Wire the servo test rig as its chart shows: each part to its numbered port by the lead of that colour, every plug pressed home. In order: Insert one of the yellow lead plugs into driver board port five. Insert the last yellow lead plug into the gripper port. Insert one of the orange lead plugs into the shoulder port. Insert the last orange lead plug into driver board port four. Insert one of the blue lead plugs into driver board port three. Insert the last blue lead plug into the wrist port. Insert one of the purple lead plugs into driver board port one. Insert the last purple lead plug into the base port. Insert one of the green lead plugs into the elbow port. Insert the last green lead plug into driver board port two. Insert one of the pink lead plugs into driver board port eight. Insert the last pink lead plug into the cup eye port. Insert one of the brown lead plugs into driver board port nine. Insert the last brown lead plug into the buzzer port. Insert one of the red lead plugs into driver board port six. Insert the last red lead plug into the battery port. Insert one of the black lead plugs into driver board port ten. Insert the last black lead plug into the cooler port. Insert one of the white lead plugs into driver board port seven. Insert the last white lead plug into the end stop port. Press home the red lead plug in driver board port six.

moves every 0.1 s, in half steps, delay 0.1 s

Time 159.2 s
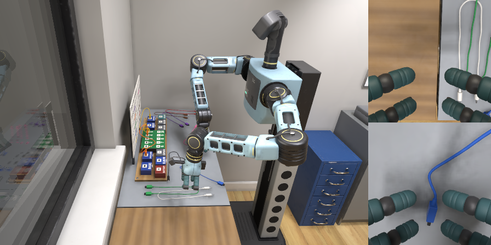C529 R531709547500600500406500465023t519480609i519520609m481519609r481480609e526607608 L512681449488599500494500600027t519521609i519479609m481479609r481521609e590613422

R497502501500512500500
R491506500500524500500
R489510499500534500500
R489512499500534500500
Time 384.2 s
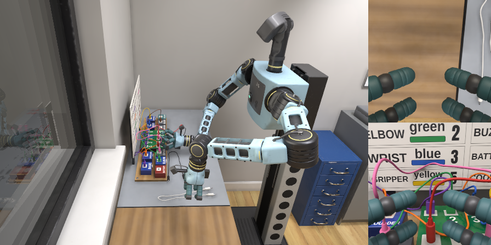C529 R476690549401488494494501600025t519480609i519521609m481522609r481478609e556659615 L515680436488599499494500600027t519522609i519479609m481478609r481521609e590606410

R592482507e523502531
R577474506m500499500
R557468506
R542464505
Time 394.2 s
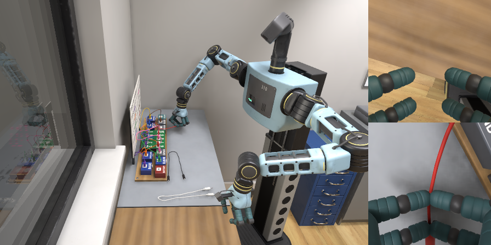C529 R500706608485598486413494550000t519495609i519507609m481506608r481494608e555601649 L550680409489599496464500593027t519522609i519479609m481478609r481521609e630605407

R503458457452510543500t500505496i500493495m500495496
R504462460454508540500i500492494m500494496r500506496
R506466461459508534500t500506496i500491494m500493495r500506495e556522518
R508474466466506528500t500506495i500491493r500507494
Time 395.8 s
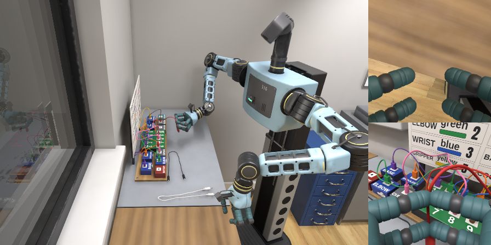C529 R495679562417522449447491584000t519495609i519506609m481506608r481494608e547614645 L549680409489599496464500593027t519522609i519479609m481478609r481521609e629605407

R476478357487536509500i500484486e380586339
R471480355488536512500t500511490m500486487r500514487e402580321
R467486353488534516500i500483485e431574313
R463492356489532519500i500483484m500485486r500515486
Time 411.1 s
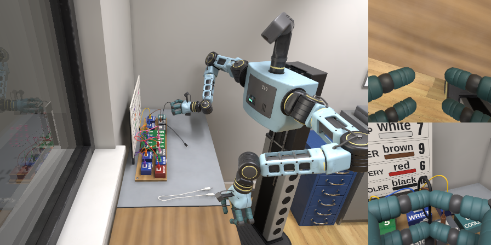C529 R485671605403512523523502597000t519496609i519506609m481506607r481494607e552613648 L550680409489599496464500593027t519522609i519479609m481478609r481521609e630605407

R428536420508452539500e423552447
R425562421507464528500e411564426
R438572441504480515500
R461568461
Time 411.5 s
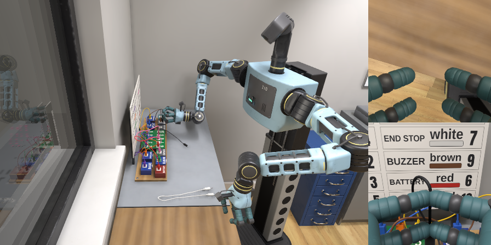C529 R472678591401489496496500600000t519496609i519506609m481506607r481494607e540621640 L550680409489599496464500593027t519522609i519479609m481478609r481521609e630605407

R484546483
hold
hold
R502500501t500511491i500485486m500488489r500512489
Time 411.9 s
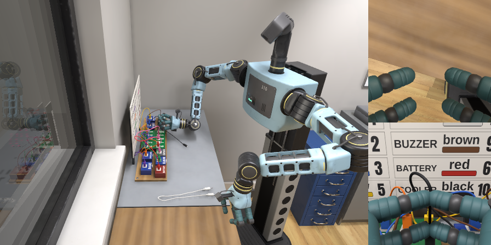C529 R469685588401488494494499600000t519496609i519506609m481506607r481494607e534628632 L550680409489599496464500593027t519522609i519479609m481478609r481521609e630605407

Rt500508494i500488491m500491493r500509494
Rt500507495i500490493m500494495r500506495
hold
hold
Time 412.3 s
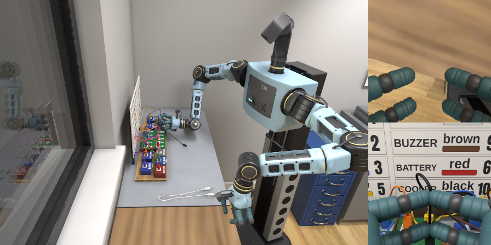C529 R469685587401489494494499600000t519495609i519506609m481506608r481494607e534628632 L550680409489599496464500593027t519522609i519479609m481478609r481521609e630605407

R503498499
hold
hold
R503504499499498502500
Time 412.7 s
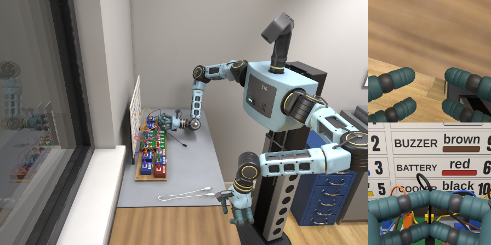C529 R469685587401489494494499600000t519495609i519506609m481506608r481494607e534628632 L550680409489599496464500593027t519522609i519479609m481478609r481521609e630605407

R503510499m500493495
R503514499t500508494i500488491m500491493r500509493
R503514499t500509492i500486488m500490491r500510491
R504512500t500510491i500485486m500488489r500512489
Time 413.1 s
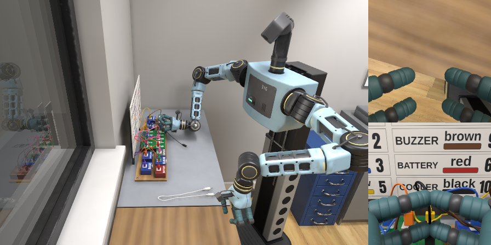C529 R469687587401488493493500600000t519496609i519506609m481506608r481494607e534629631 L550680409489599496464500593027t519522609i519479609m481478609r481521609e630605407

R504512502t500511491i500483485m500486488r500514488
Rt500512490i500482483m500485486r500515486
Rt500512489i500482482m500484485r500516485
Rm500484484
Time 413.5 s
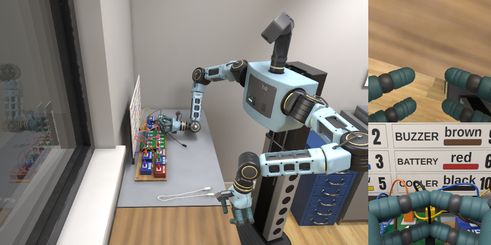C529 R469689587401487493493500600000t519496608i519506609m481506608r481494608e533631630 L550680409489599496464500593027t519522609i519479609m481478609r481521609e630605407

hold
Rt500512489i500482482
R504502500
R506506501
R506508501
R505512503
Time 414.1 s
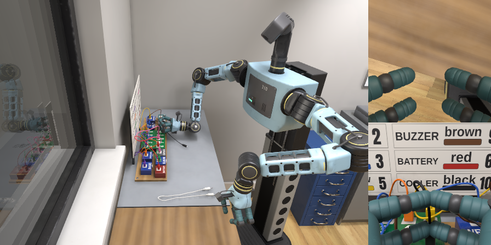C529 R469689587401487493493499600000t519496608i519506609m481506608r481494608e533631630 L550680409489599496464500593027t519522609i519479609m481478609r481521609e630605407

R504514502r500516484
R504516502
R504518502
R505520503
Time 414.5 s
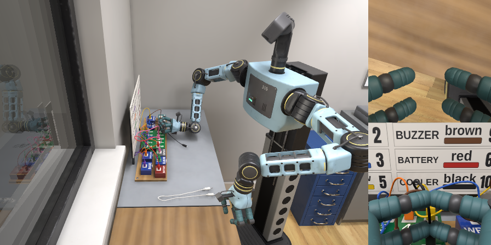C529 R469690587401487493493500600000t519496608i519506609m481506608r481494608e533632629 L550680409489599496464500593027t519522609i519479609m481478609r481521609e630605407

R504516502
R504516502
hold
hold
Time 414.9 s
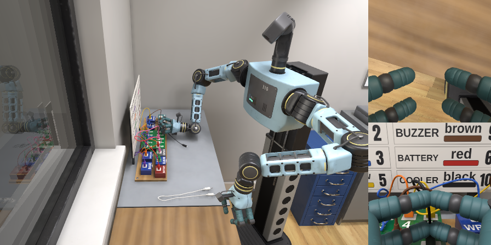C529 R470691587401487493493499600000t519496608i519506609m481506608r481494608e533633628 L550680409489599496464500593027t519522609i519479609m481478609r481521609e629605407

R501512503m500484484
R502506501t500506494i500489489m500490490r500510490
R504502502t500493499i500503497m500503498r500496498
R505498503t500487500i500514500m500513501r500486501
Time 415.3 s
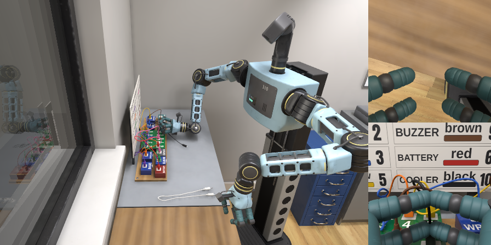C529 R470691587401487493493499600000t519496608i519506608m481507608r481494608e533632629 L550680409489599496464500593027t519522609i519479609m481478609r481521609e629605407

R516496503t500484501i500515501m500515501r500484501
R531492504m500514502r500487502
R554490504499496502500t500494501i500506501m500506501r500494501
R572488504499494502500
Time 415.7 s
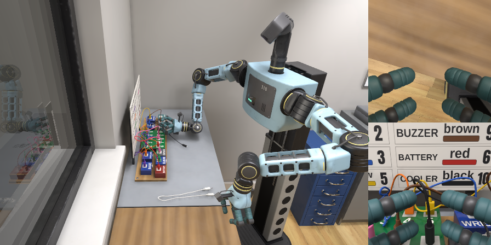C529 R473690587401488493493500600024t519480609i519519609m481521609r481479609e534632630 L550680409489599496464500593027t519522609i519479609m481478609r481521609e630605407

R586486506499492502500e532496531
R590484506499492497500e540492537
R572484502494498481500
R548488497489506463500
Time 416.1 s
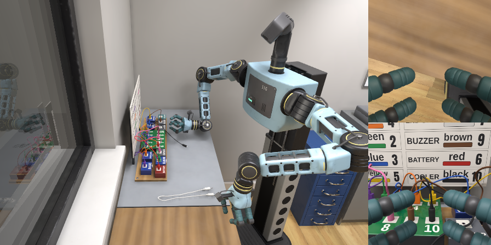C529 R488688588401490489489500599026t519479609i519521609m481521609r481479609e539630635 L550680409489599496464500593027t519522609i519479609m481478609r481521609e630605407

R522498491485514448500
R508508488484516441500
R504514487483518438500
R504518487481520438500
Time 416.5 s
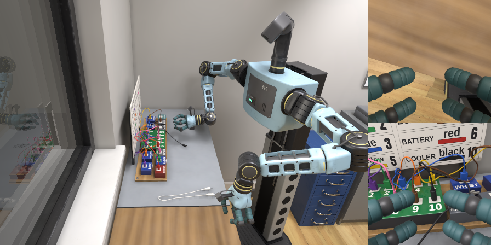C529 R492689587402521497499511599026t519479609i519521609m481521609r481479609e544624641 L550680409489599496464500593027t519522609i519479609m481478609r481521609e629605407

R506520483479522439500
R508520479478522440500
R510522474472520442500
R515522469470520443500
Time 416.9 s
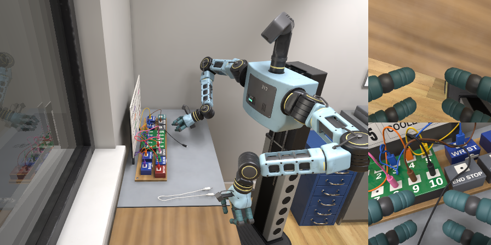C529 R493693584417555505519520596026t519479609i519521609m481521609r481479609e545619643 L550680409489599496464500593027t519522609i519479609m481478609r481521609e630605407

R518522468470518443500
R518520471473516445500
R519518476480514446500
R517516479486512446500
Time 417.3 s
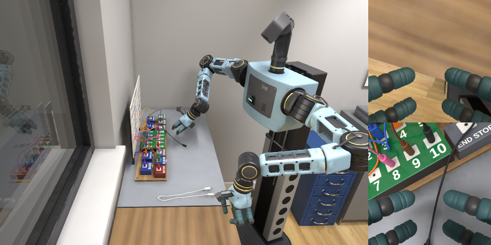C529 R496698578440580501537527589026t519479609i519521609m481521609r481479609e544617643 L550680409489599496464500593027t519522609i519479609m481478609r481521609e630605407

R518514482490512446500
R517514484493512446500
R519514485496512445500e466500474
R519518483497512443500e459500469
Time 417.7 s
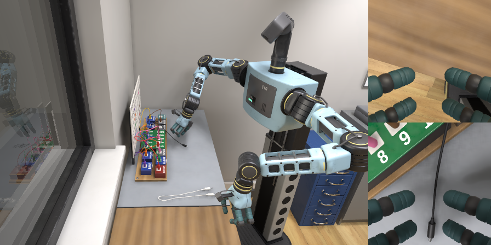C529 R499701575469595499551517584026t519479609i519521609m481521609r481479609e541616641 L550680409489599496464500593027t519522609i519479609m481478609r481521609e630605407

R518522486499512451500e462506468
R514526489500510462500
R512520494500506478500
hold
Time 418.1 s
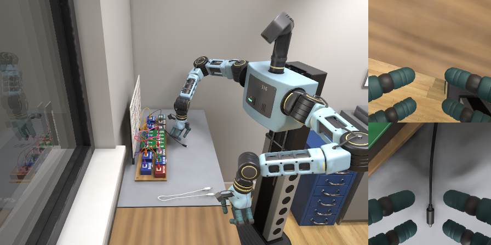C529 R503705572497600500560502580026t519479609i519521609m481521609r481479609e534617636 L550680409489599496464500593027t519522609i519479609m481478609r481521609e630605407

hold
hold
hold
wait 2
R499522502501500498500t500502499i500498499m500498499r500502499
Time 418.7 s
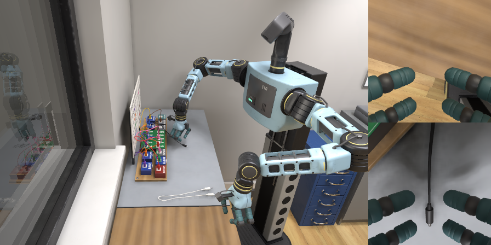C529 R503706572499600499560501580026t519479609i519521609m481521609r481479609e533618635 L550680409489599496464500593027t519522609i519479609m481478609r481521609e630605407

R499544502503500499500t500505497i500492496m500492496r500508496
R499550502t500502498i500497498m500496498r500504498
R499542502t500506497i500491495m500491495r500509495
R502530501t500501501i500499501m500499501r500501501
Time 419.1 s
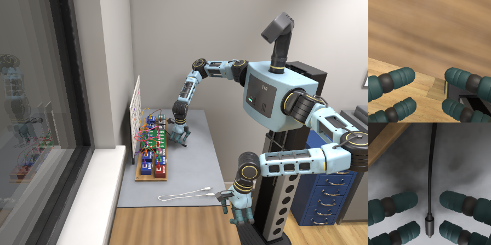C529 R503712572500600501560499580018t519482607i519516607m481517607r481483607e532620632 L550680409489599496464500593027t519522609i519479609m481478609r481521609e630605407

R502520501t500504499i500495498m500495498r500505498
R502510501t500498503i500505504m500504504r500496504
Rm500504503
Rt500496503
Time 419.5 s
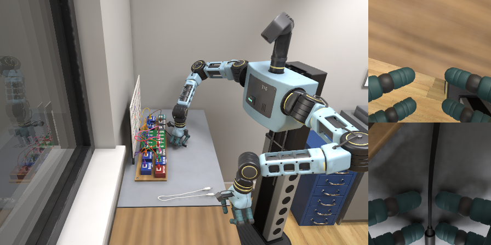C529 R503716572500600501560499580012t519485607i519513606m481513606r481487606e531622631 L550680409489599496464500593027t519522609i519479609m481478609r481521609e630605407

Rm500504502r500496502
Rt500496502i500503502m500504502r500496502
Rt500503502i500497502m500497502r500503502
Rt500504501i500496501m500496501
Rr500504501
